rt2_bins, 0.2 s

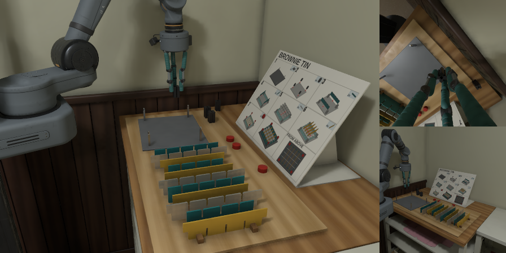R 559 100 127, 1 1 -100, 33 94 1, 26. Base. Camera -9 -873 470, 50 77 -41, 84 -54 0

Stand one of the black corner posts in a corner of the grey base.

0 91 134 128 128 128 124 255 128 128 128
